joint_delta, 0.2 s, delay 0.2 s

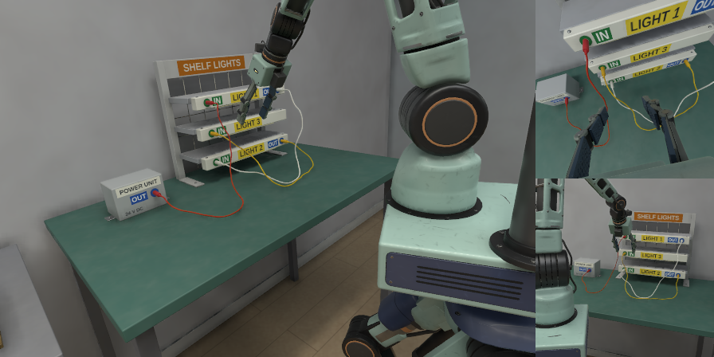R joints -12 11 -50 116 36 26 -40, 504 -280 1043, 53 -23 -81, -40 -92 0, 75. Torso joints 308. Base. Camera 61 579 1193, 41 -84 -34, -91 -40 -9

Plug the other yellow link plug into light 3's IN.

R435425453546372486598508
